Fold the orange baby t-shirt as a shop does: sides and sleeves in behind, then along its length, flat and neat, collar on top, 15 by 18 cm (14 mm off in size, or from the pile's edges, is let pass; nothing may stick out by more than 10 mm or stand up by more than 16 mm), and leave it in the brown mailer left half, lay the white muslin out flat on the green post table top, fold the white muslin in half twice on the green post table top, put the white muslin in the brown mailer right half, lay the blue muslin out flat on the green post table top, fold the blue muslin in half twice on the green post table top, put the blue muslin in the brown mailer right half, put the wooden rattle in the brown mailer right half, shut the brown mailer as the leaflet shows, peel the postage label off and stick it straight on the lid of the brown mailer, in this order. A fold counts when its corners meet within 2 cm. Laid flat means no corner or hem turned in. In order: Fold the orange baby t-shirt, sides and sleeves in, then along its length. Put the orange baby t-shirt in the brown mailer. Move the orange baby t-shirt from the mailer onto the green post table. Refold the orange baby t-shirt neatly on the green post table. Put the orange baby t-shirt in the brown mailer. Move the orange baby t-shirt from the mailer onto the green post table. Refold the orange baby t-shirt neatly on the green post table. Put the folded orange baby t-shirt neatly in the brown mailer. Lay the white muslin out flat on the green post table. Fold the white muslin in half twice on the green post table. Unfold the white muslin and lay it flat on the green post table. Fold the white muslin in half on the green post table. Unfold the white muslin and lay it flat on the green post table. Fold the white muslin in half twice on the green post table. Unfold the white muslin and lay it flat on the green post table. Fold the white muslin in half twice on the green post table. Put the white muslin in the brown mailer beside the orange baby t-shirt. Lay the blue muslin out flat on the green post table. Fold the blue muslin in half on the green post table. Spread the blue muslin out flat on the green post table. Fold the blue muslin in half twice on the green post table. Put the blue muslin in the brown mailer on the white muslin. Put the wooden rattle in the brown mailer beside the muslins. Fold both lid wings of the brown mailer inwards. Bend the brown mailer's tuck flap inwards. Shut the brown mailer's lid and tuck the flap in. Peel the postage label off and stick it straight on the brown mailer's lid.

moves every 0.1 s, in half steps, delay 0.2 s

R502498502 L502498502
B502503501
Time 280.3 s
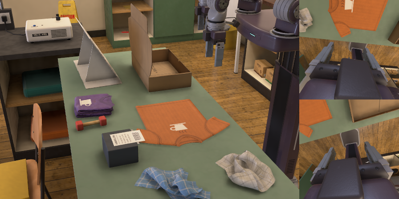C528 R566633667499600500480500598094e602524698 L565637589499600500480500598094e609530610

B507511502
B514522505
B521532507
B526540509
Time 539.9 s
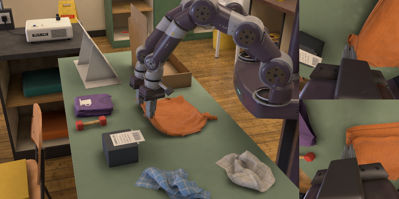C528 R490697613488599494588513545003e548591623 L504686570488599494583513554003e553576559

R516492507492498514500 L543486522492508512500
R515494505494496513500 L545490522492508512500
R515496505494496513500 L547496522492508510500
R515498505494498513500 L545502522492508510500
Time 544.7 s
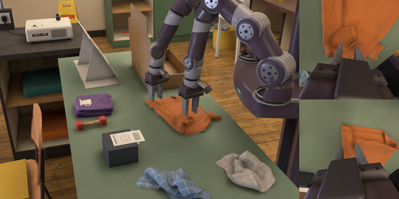C528 R508696620496600498576504565037e550582625 L542695587497600498584504554037e563573574

R497494484502474498503 L484492479500466498503
R495494485502474500500 L484494481502466498500
R495494487502474500503 L484494481502466500503
R498494488502474498500 L484494479500466500500
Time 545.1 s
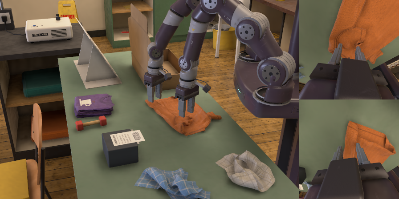C528 R506695617498600499561502579043e549582623 L538694582499600499567502574043e560572570

R497494486502474498503 L484494481500466500503
R497496486500474498500 L484496483502466500500
R497498486500472500500 L484496483502466500500
R498498488502470500500 L484498483500466500500
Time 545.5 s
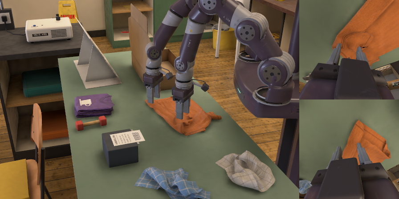C528 R505694614500600499544501590049e549583621 L534693578500600500545501589049e558572566

R498498488502470500504 L485500485500466500504
R497502486500468500500 L487504486500466500500
R500504488498466500500 L485504485500466500500
R500506488500466500500 L485506485500466500500
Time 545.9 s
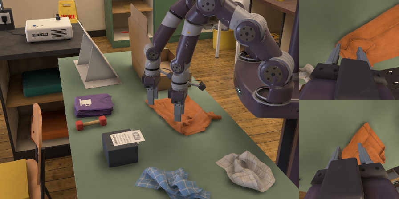C528 R504695612500600500521500598053e549584619 L530694575500600500520500598053e556573563

R498506488500466500503 L487508486500466500503
R498508488500466500500 L487510486498466500500
R500508488500466500500 L487510486498466500500
R500508488500466500500 L487510486500466502500
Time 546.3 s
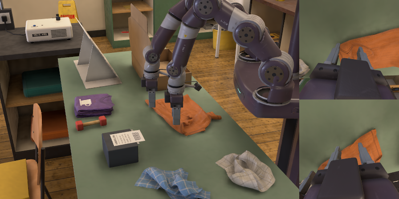C528 R504697609500600500494500600056e548586617 L527696571501600500493500600056e553575561

R500508488498468500503 L488510488500468502503
R500508490498470500500 L488510488500470500500
R500506492500472500500 L488508490500472500500
R499504492500478502500 L490504492498478502500
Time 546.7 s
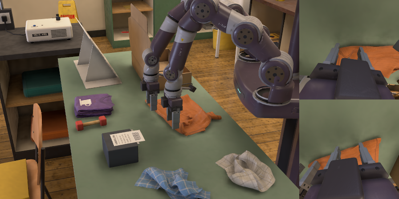C528 R503699607500600500469500595059e547588616 L524698569501600500468500595059e550578559

R499502494500484502500 L497502493498484502500
R502500498500492500500 L499500496500492500500
hold
hold
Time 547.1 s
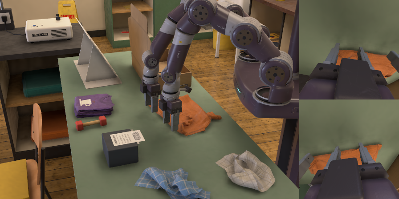C528 R503700605500600500457500590059e547589615 L522699567500600500456500590059e549579558

hold
R522502498 L518502507
R540506495 L533506512
R546504493 L537506513
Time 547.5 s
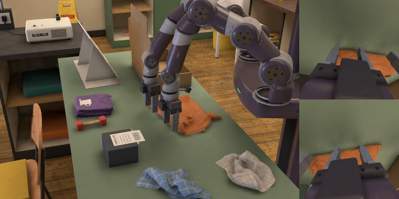C528 R504700605500600500457500590059e547589615 L523700568501600500456500590059e549579559

R544506494 L535508512
R526516497 L522516508
R510524500 L509522502
R502520500 L502520500
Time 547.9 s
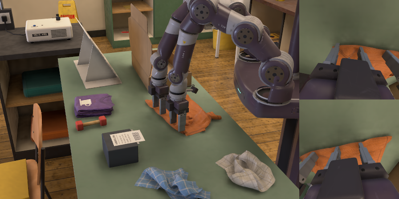C528 R513703604500600500457500590059e549587613 L530702570500600500457500590059e550580562

R502510500 L500510500
R502502500 L502502500
R502500500 L502500500
R502490500 L502490500
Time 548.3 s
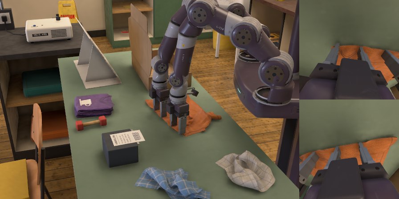C528 R513705604500600500457500590059e548589613 L530705570500600500457500590059e549582562

R499478504 L498478502
R487478529 L484478523
R477488551 L471490542
R481508540 L478508533
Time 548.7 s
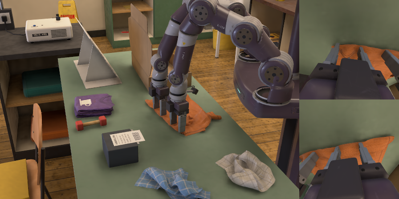C528 R511702606500600500457500590059e549587615 L528702572500600500457500590059e551580563

R492522514 L492520512
R500518500 L502518500
R504508497 L504510497
hold
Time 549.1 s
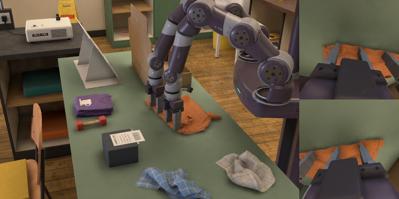C528 R508705612500600500457500590059e546590618 L525705577501600500457501590059e549583566

R504500499 L502500498
R502490500 L502490498
R500478502 L502478502
R493478516 L496478513
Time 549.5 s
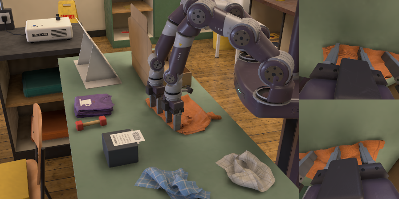C528 R509705612500600500457500590059e547589618 L525704577500600500457500590059e549583565

R483486530 L490486524
R478494537 L486496531
R478500537 L485500529
R488512523 L493512518
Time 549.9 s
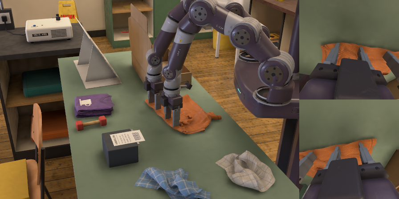C528 R505702617500600500457500590059e546588622 L523701581500600500457500590059e551582567

R499522506 L501522504
R502518498 L502518498
R502508498 L502510498
hold
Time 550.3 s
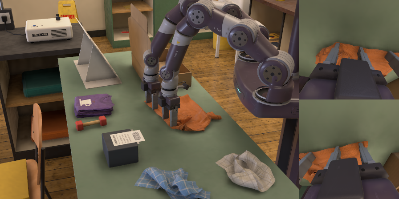C528 R503705620500600500457500590059e544592624 L522705584501600500457501590059e549586569

R502502500
hold
hold
R502484498 L502486500
R502464498 L502468500
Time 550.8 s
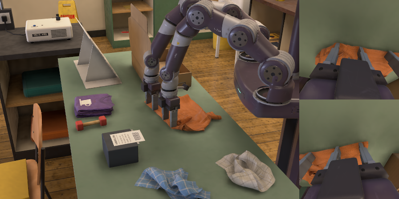C528 R503705620500600500457500590059e544592624 L522705584501600500457500590059e549586569

R502448498500502500500 L504454497500502502500
R504442499500506500500 L506444497500508500500
R506446501500518500500 L510446498500518500500
R509452504500530500496 L514454499500528500496
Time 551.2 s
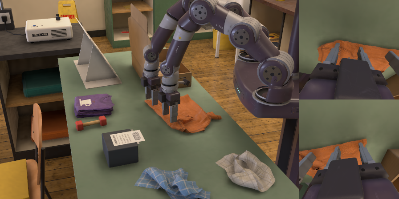C528 R503696620500600500459500591059e548585624 L522696583500600500459500591059e553578567

R513458506500534500500 L520458498500534500500
R518464509500536498500 L528462497500536500500
R520466510500536500500 L532466498500534498500
R523470512500534500496 L533470500500534498496
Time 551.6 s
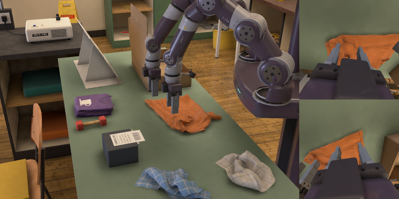C528 R506686621500600500483500599055e553577625 L526686583500600500482500598055e559570565

R525474512500534498500 L531474500500534500500
R523476512502534500500 L531476500500534500500
R518478511502534500500 L528478499500534498500
R518480509500534500497 L524480499500534498497
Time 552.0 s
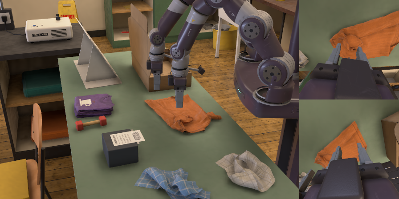C528 R511680624499600500510500599051e558571627 L533680583500600500509500600051e565565564

R518482509500534500500 L521482502500534500500
R518484509500534498500 L521484502500534500500
R518486509500534498500 L520486500500534498500
R516486509500534500500 L520488500500534498500
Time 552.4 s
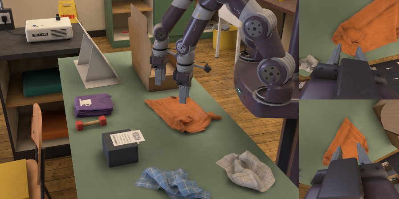C528 R514677626500600500536500593048e561568628 L538676583500600500535500594048e570561563

R516486509500534500500 L520486500502534500500
R518486509502534500497 L520486500502534500497
R516488507502530500500 L518488501500532500500
R513490506500526500500 L516490501500528500500
